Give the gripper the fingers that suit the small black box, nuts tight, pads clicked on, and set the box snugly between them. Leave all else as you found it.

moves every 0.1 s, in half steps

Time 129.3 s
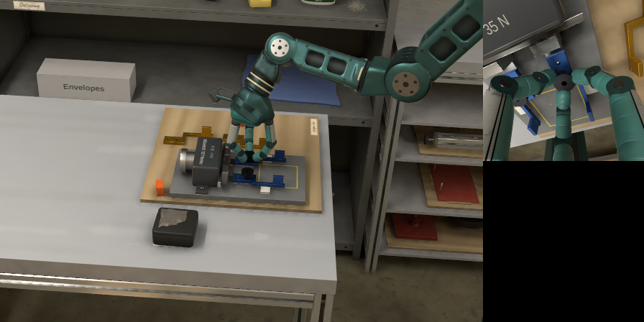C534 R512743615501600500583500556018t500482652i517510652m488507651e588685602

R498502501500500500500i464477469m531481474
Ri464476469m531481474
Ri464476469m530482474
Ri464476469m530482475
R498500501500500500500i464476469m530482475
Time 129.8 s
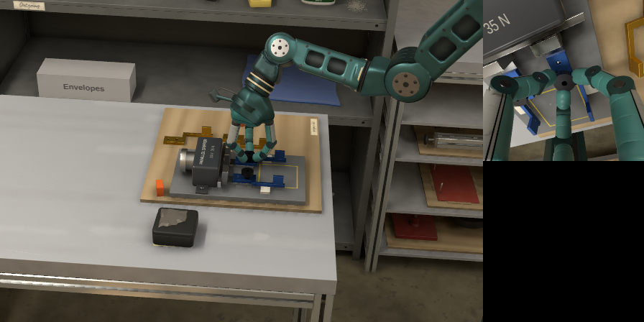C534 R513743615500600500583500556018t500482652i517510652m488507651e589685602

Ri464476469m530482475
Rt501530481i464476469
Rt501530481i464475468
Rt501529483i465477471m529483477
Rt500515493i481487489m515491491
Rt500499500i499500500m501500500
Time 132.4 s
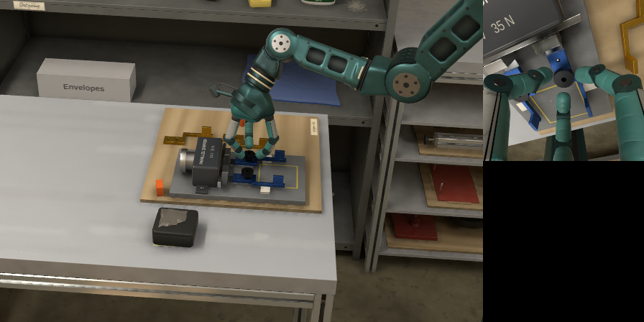C534 R512741615500600500583500556031t500476652i521512652m480511652e589685602

R499472475499434498500
R497482464499412498500
R496492460500404500500
R496498460500404500500
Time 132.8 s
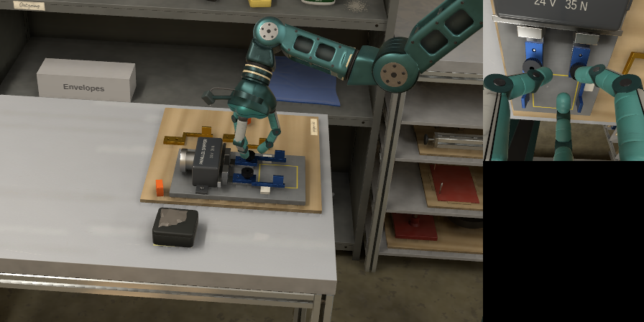C534 R512735609500600501538500592031t500476652i521512652m479512652e581680603

R498500462499408498500
R498502466499418498500
R498506471499428498500
R498510478500444500500
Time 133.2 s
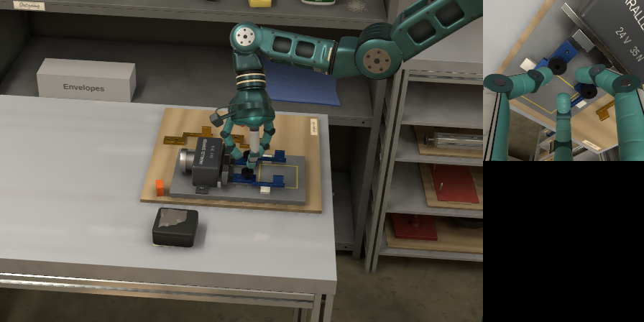C534 R511736601500600500478500598031t500476652i521512652m479512652e571672602

R499512484500462500500
R499508491500480500500
hold
hold
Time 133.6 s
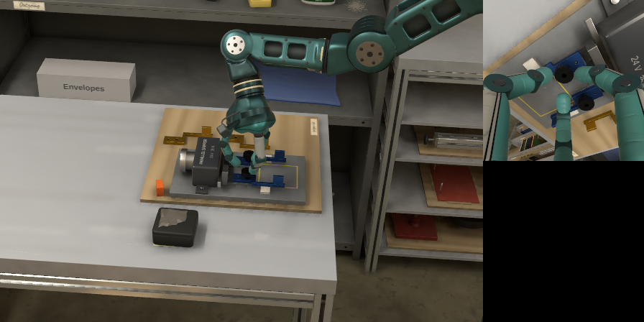C534 R511738599500600500460500592031t500476652i521512652m479512652e568669601

R501500502
hold
hold
R500502500
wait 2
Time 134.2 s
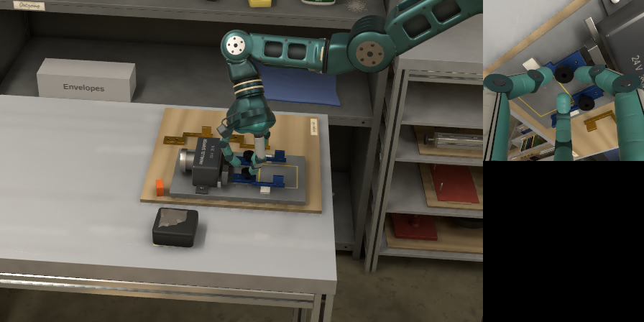C534 R511738599500600500461500592031t500476652i521512652m479512652e568669601

R499500503
hold
hold
R497508499
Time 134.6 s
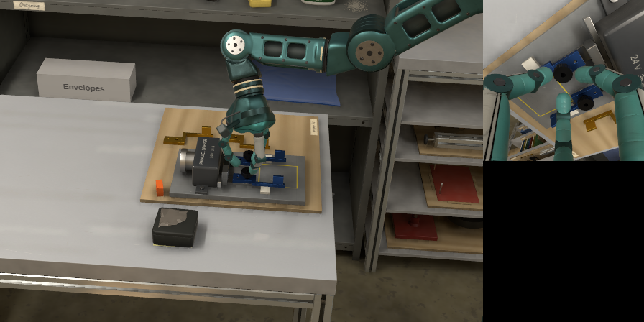C534 R511738599500600500461500592031t500476652i521512652m479512652e568669601

R496516498499498498500
R499518498
R500516500
R500516500
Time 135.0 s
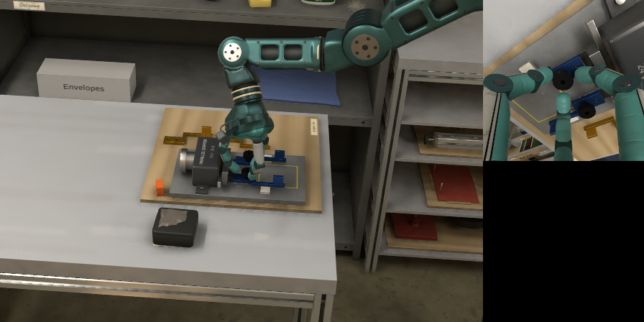C534 R511742599501600500460500592031t500476652i521512652m479512652e565666601

R498510501
R500504500
hold
Ri501500501
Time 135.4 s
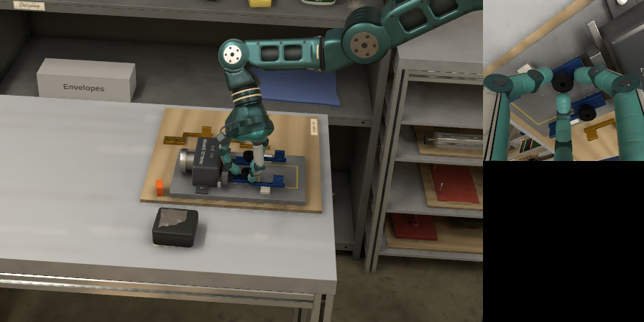C534 R511743599500600500460500592030t500476652i520512652m479512652e565665601

hold
Rt500502500i500500501m502499500
R500502500500502500500t500504500i497498500m504498500
R500502500500504500500t500504500
R500500500500508500500t500504500i496498500m504498500
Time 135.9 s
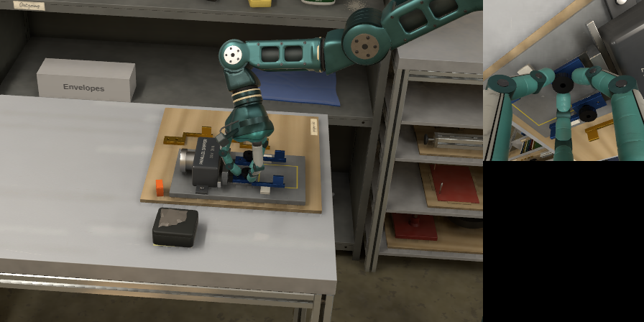C534 R511743599500600500462500592024t500479652i517510652m482510652e565665601

R500498500500514500500t500499500i496498500m504498500
R500500500500526500500m501500500
R500500500500538500500t500507497i493496496m508495496
R500500500500544500500t500520491i479488486m523487486
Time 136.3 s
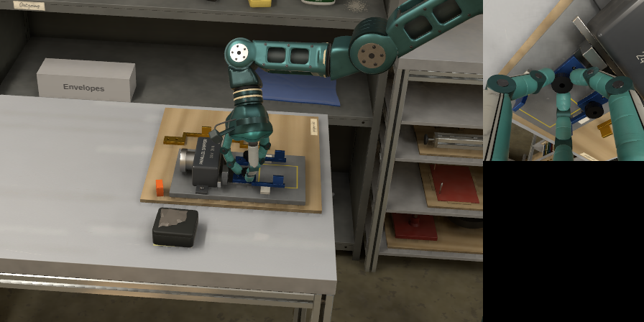C534 R510743599500600500482500598021t500480652i515509652m484509653e569670601

R500500500500544500500t500529483i468481474m534480473
R500500500498544501500t500531481i466480471m536479470
R500500500498546501500
R502498499500546500500i468482473
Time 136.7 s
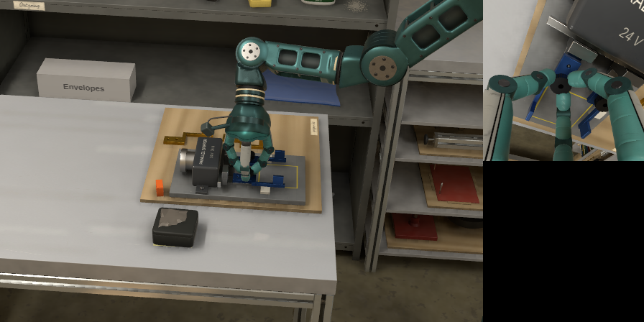C534 R510743600500600499514501599018t500480652i512507650m484509652e575676601

R502498496501546502500i469482475
R502498496501546502500
R502498499501544502500
R500500500500534500500
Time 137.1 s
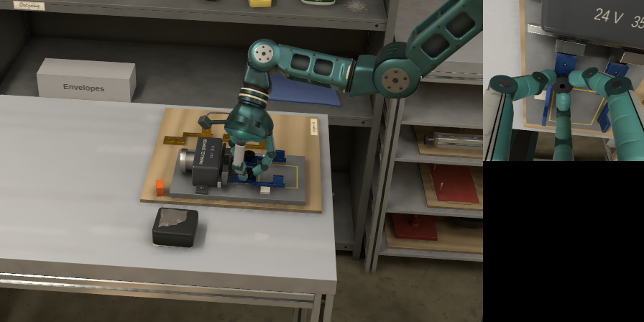C534 R511743599500600500541500591018t500482652i514508651m484509652e582682599

R500500500500524500500
R500500500500518500500
R500500500500518500500
R500500500500518500500
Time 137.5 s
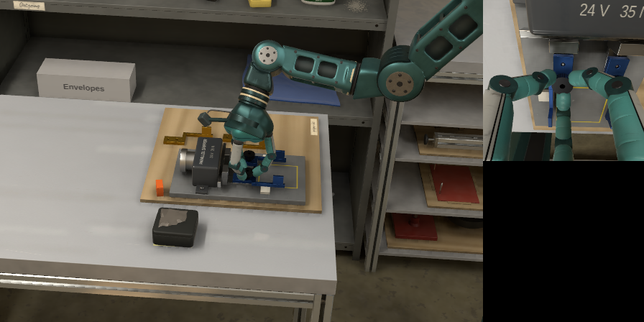C534 R511743599500600500554500584018t500482652i514508651m484509652e584683598

R500500500500498500500
hold
hold
hold
hold
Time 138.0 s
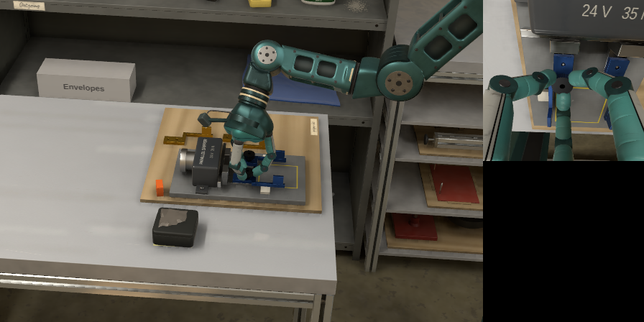C534 R511743599500600499551500586018t500482652i514508651m484509652e583683598

R502498499500510500500
R502498499501518502500
R502498499501524502500i467482474
R502498499500528500500
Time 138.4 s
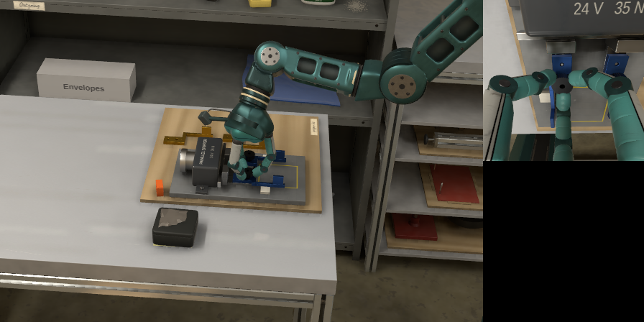C534 R511743599500600500559500581019t500482652i514508651m484509652e585684598

R502498499500530500500i468483474
R502498496500526500500i469484475
R502498496500518500500i470484475
R501498494i470484476
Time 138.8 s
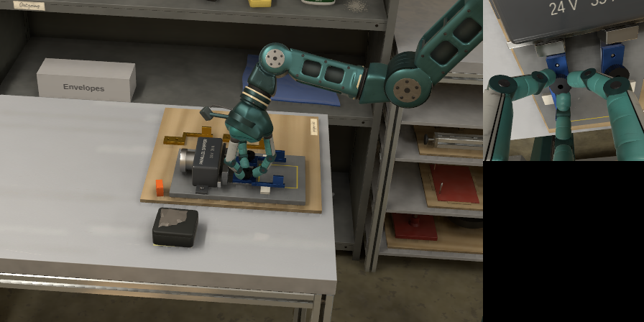C534 R511743600500600500571500570018t500481652i512507650m484509652e587686597

Ri470485477
Ri470485477
R499500498500500500500i470485477
Ri470485477
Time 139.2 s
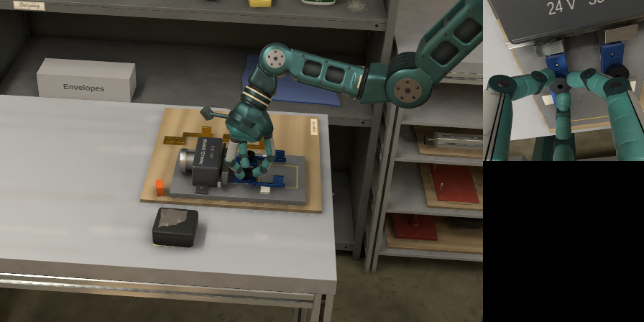C534 R511743600500600500571500570018t500480652i512507650m484509652e587686597

Rt500531480i471485477
Ri471485477
R500500500500500500500i471485477
Ri471485478
Ri471486478m536478469
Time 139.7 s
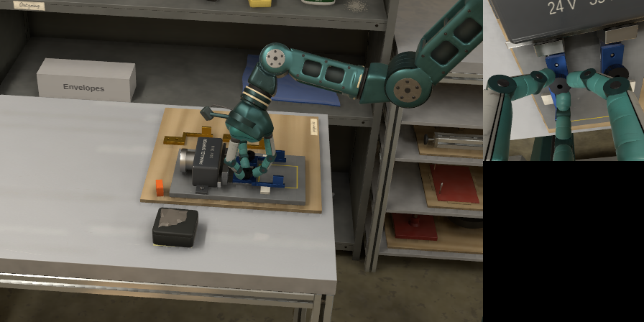C534 R511743600500600500571500571018t500480652i512507650m484509652e587686597

Rt499532480i471486478m535478469
Rt499531482i473486480m534479472
Rt500516493i486493492m518489489
Rt500500499i499500500m500500501
R499500498t500499500i501500500m499500500
Rt500499500i501501500m499501500
Rt500499499i501501499m499501499
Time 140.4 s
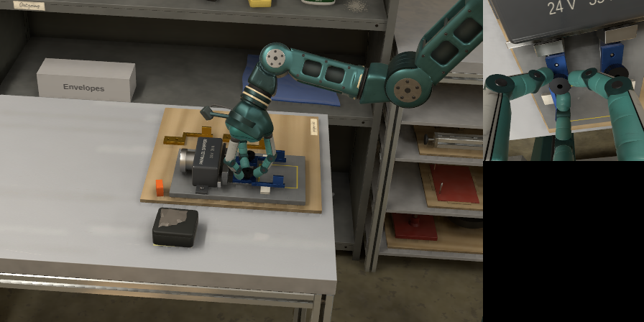C534 R511743600500600500571500571022t500478652i513508651m482510653e587686597

Rt500498499i501501499
hold
Rt500500501
Rt500502500
Rt500502500
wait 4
R500498500500502500500
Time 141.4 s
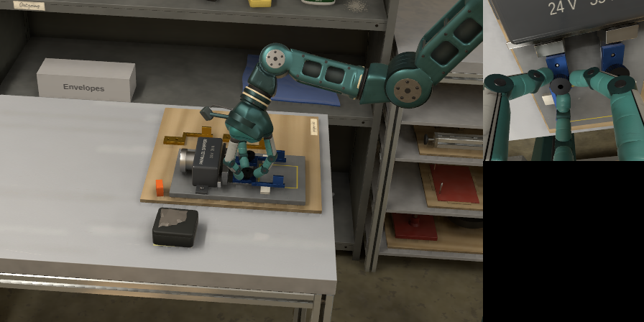C534 R511743600500600500571500570025t500477652i515509650m481511652e587686597

hold
R500498500500502500500
hold
R500500500
hold
